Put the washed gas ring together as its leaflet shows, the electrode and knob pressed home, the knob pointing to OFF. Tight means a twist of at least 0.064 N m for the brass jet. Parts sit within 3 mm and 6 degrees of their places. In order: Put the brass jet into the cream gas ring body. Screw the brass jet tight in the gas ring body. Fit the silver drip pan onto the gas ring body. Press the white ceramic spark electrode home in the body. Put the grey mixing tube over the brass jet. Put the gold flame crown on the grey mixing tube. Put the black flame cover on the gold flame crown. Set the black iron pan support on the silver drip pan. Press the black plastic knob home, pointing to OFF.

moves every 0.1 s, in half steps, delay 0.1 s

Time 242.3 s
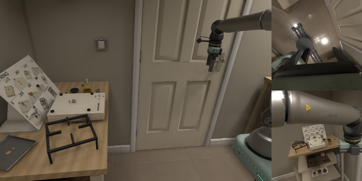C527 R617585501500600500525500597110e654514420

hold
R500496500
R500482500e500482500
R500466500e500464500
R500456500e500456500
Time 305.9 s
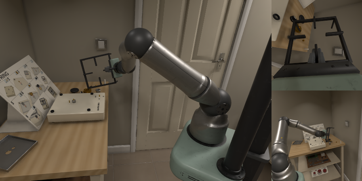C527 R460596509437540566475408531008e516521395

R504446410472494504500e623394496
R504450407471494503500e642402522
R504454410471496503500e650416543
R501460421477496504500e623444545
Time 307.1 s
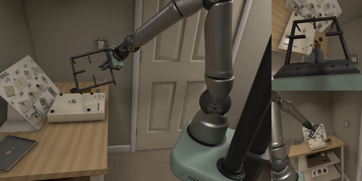C527 R462579466434565537469431565008e570492410

R493492439486496504500e520500498
R487494417479496503500e515500494
R477502405473494502500e502500496
R468510401471494503500
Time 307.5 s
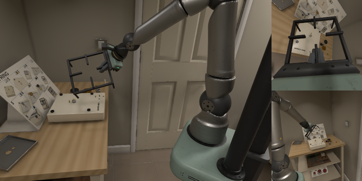C527 R461579451434570526467441573008e573492409

R467524406471494503500
R468538412471494503500
R471554426471494503500
R476570435471494503500
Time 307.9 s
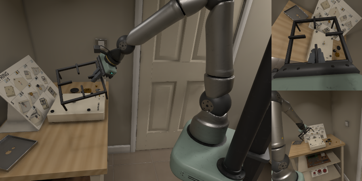C527 R454586432434574508463458583008e567493415

R481580444470494501500
R484584444470494501500
R486586448470494501500
R486586448470494501500
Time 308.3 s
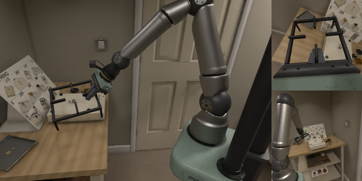C527 R451604419435575489459477588008e555502434

R488582451473494502500
R491576457476496502500
R494562466480496502500
R496548477485496502500
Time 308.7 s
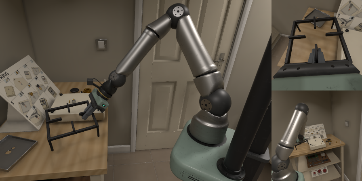C527 R448622409436572473456495589008e544518452

R498530485
R500514496
Re497506502
R502498499
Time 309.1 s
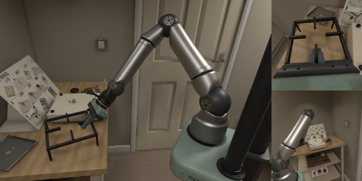C527 R448629407437571469454499589008e541522455

hold
R500498500497500502500
hold
hold
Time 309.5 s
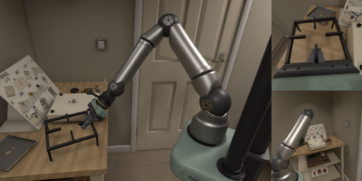C527 R448629407437571468454500589008e541523456

hold
hold
R500500500498500504500
R500504500
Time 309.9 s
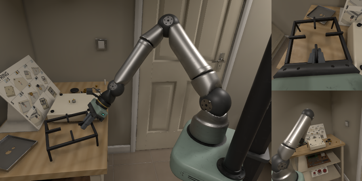C527 R448629407437571468454500589008e540523456

R500510500499500505500
R502514499499500505500
R502516499498500504500
R500514500
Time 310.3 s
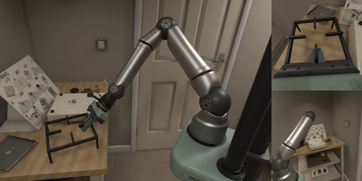C527 R448633407436570468454499589008e539527459

R500508500
R501502502
hold
hold
hold
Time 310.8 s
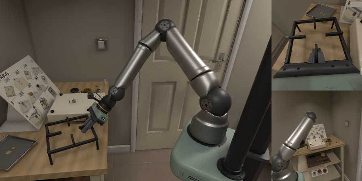C527 R448634407436570467454500589008e538528460

R500504500500500500516
hold
hold
hold
hold
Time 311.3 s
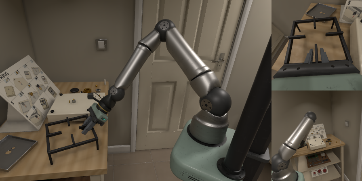C527 R447634407436570467454500589024e538528460

hold
R503496501
R505488501
R509478504
R510470506
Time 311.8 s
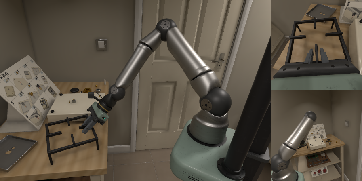C527 R449632407436570467454500589024e540526459

R511458507502506499500
R511450512501516497500
R506448527501532497500
R500454548501546497506
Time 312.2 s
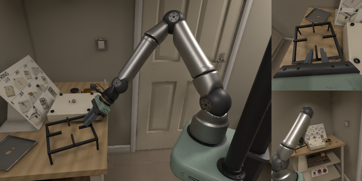C527 R451622411433571477467500594024e547515451

R494462570501558497500
R490472591500566496500
R489480605500570496500
R489486613500568496500
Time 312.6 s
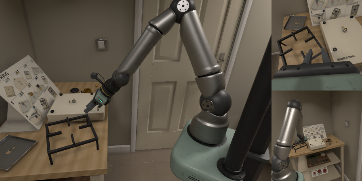C527 R449615430432573510515501599030e547504430

R491492612500562496500
R494494605500556496500
R494498605500554496500
R492502611500552496500
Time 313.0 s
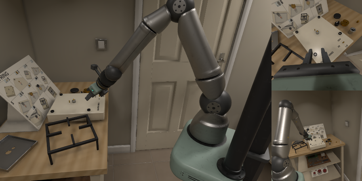C527 R447613454445575537556501583030e540504418

R493508612497546495500
R495512611497542495500
R492514611498536497500
R490514607496530498500
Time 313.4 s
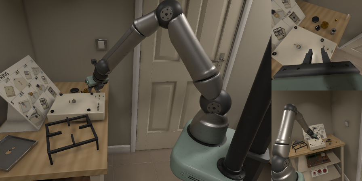C527 R444615479462577551580500560030e532512427

R492516606496524498500
R491520604496516498500
R487526602496510498500
R487530602497504499500
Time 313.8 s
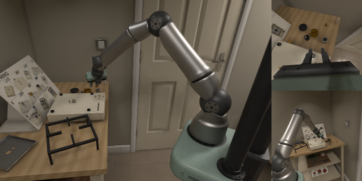C527 R442620502471580552587500549030e528523442

R487532602497498499500
R488532599496494498500
R486534600496490498500
R485534599497488499500
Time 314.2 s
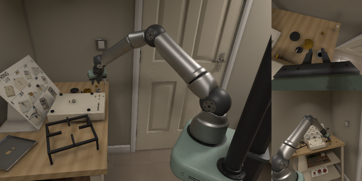C527 R438628525471582549586499552030e527538459

R487534593497486499500
R488532583497486499500
R490530566498488501500
R490526547500492500500
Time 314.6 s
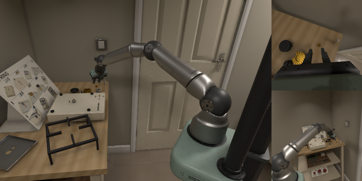C527 R436635543467584543580500560030e527559471

R493516527500496500500
R496510509500498500500
R499504503
hold
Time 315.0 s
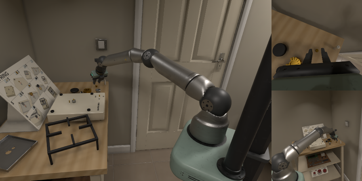C527 R435638547467584543579500561030e526565472

hold
hold
hold
R498506501
R498510501
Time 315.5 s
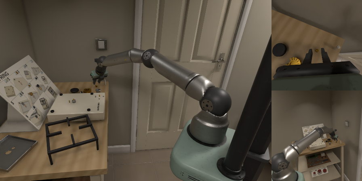C527 R435638547467584543579500561030e526566472

R498516504
R498520504
R498522504
R496518505
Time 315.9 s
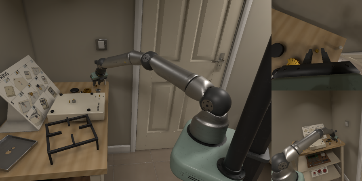C527 R434642548467584543579500561030e525570472

R498514504
R499508503
hold
R498502501
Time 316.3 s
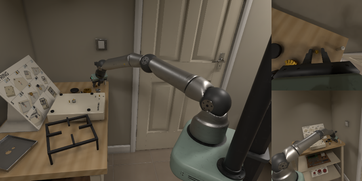C527 R434644548467584543579500561030e524572472

R500502500500500500470
R500500500
hold
hold
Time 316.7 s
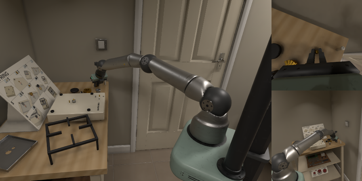C527 R433644548467584543579500561013e524572472

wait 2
R500494500
R501486497500498500500
R499476487500496500500
R496466472500494500500
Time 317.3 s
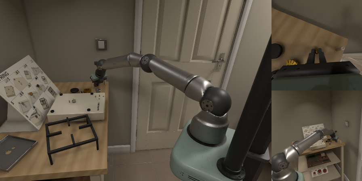C527 R433642548466584543578500562013e525569472

R491454452500492500500
R490446434500488500500
R488444419500484500500
R487444410500482500500e515416470
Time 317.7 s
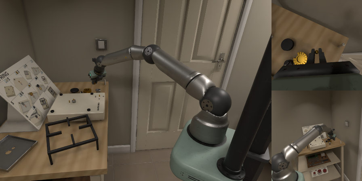C527 R432632536463584540573500568013e529552469

R484446405499482498500
R485450402497482499500
R485464402498482501500
R484476401500482500500
